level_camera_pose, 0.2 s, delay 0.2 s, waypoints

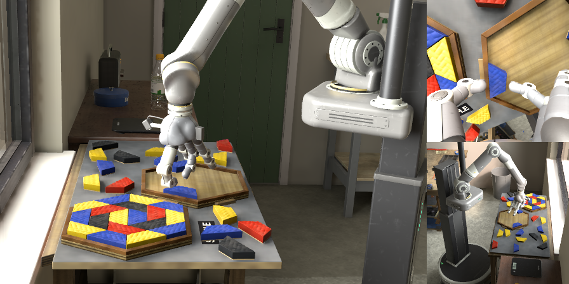R -60 565 1585, 2 100 4, 46 -5 89, 43, tips 0 -34 158, 30 122 159, 0 32 160, -30 122 159. Base. Camera 1465, 1 28 96, 100 -5 0
R485641646502600504546495589043t500500500i500500500m500500500r500500500 B500500500

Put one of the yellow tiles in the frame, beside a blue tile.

R469638651503600504566495575043i500503497r500503497
